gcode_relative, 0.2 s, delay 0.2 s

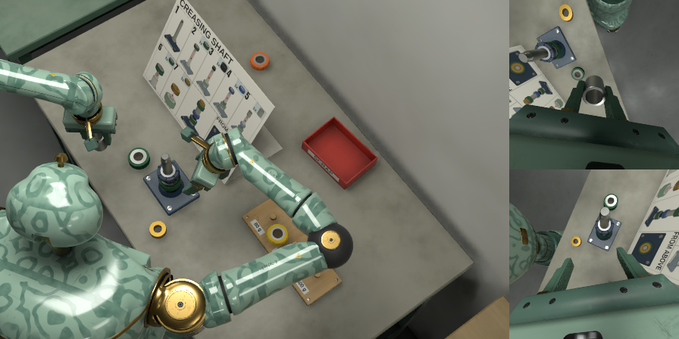R 407 -117 225, -2 45 -89, 100 4 -1, 80. L 401 125 249, 1 0 -100, -32 95 -1, 35. Base. Camera -235 -474 1760, 41 14 -90, 35 -94 2

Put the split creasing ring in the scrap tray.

T1 G91 G1 X8.3 Y23.6 Z-31.4 A2.8 B-0.7 C-9.6 S80.0
T2 G91 G1 X-0.4 Y1.9 Z-0.1 A0.0 B0.0 C0.0 S0.0
